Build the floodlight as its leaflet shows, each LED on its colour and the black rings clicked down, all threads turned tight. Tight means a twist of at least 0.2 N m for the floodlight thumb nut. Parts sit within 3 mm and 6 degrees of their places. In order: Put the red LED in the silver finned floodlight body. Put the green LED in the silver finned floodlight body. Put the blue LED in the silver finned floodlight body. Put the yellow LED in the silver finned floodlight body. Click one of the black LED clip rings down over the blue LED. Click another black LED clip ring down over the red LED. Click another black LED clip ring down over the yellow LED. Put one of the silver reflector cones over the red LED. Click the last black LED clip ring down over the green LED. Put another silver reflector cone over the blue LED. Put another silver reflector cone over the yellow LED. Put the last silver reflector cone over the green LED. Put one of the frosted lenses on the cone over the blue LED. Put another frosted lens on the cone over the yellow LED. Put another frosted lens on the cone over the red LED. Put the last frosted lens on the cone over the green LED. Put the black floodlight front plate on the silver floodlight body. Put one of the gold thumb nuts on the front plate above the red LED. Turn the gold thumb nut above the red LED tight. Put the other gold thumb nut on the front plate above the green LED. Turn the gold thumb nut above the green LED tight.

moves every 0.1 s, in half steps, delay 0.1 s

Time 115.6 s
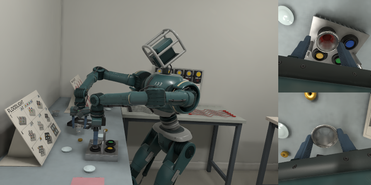C511 R414624581500600499402500483058e428547651 L451616514499600500484500599065e517547484

R526422472498536499500 L513486400499500504500
R524428465500536500500 L522504394
R517436465503532499500 L528516396500500500500
R509454472506524499500 L531528405e541514475
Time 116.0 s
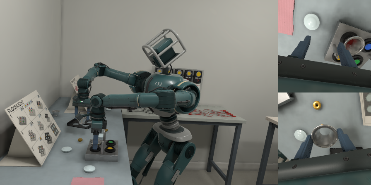C511 R419609575500600498400500509058e429540650 L454614494498600499484500599065e526546478

R505470479503516499500 L532530418499500497500e535512481
L525524442499500497500e522506489
R501498498 L518516464
L507506483
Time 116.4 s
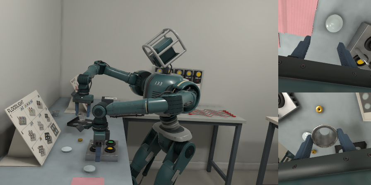C511 R420603572500600500402500518058e430536645 L460620479499600500484500599065e534549473

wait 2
R500500500
B500500501
B498499508
B495496522
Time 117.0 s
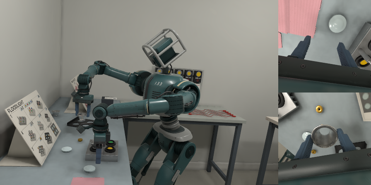C511 R420603572500600500402500518058e430536645 L461620477500600500484500599065e535549473

B491493538
B487491553
B485489563
B483488570
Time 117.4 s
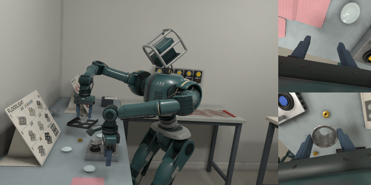C511 R425603563500600500400500508058e427536637 L475620474500600500475500597065e548549476

B483487573
B483488572
B485489566
L500500500501500498500 B487490557
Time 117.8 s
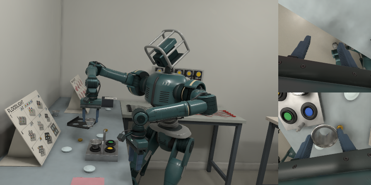C511 R438603547500600500401500487058e425536620 L505620470499600500455500589065e577549488

B490492545
B493495529
B497498513
hold
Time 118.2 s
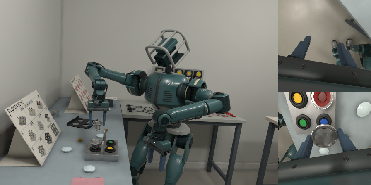C511 R448603538500600500403500474058e425536609 L525620471500600500443500582065e593549498

hold
hold
hold
R499512502
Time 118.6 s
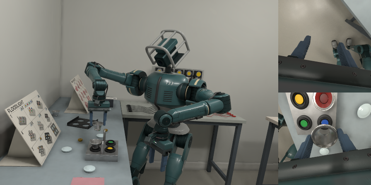C511 R448603538500600500404500474058e425536608 L526620471500600500443500582065e594549499

R499524502
R501530503
R501528503
R499518502
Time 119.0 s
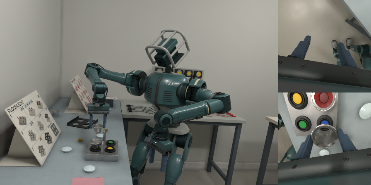C511 R448608538500600500404500474058e425538608 L526620471500600500443500582065e594549499

hold
hold
hold
R500516500
R500532500
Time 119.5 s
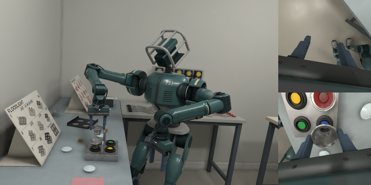C511 R448610539500600499404500474058e424539608 L526620471500600500443500582065e594549499

R500540500
R501536498
R502522501
R500508500
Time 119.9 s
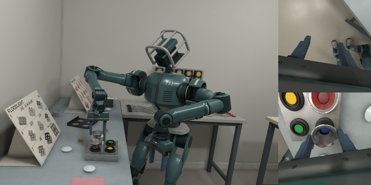C511 R448617539500600500404500473058e424543607 L526620471500600500443500582065e594549499

hold
hold
R500508500
R500516500
R500514500
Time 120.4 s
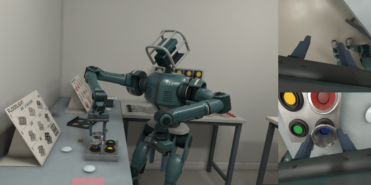C511 R448619539500600500404500473058e424543607 L526620471500600500443500582065e594549499

hold
hold
R500504500
R500510500500500500510
R500508500500500500507
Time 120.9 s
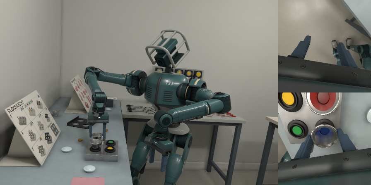C511 R448620539500600500404500473058e424544606 L526620471500600500443500582065e594549499

hold
hold
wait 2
R500486500
R499470502500500500508
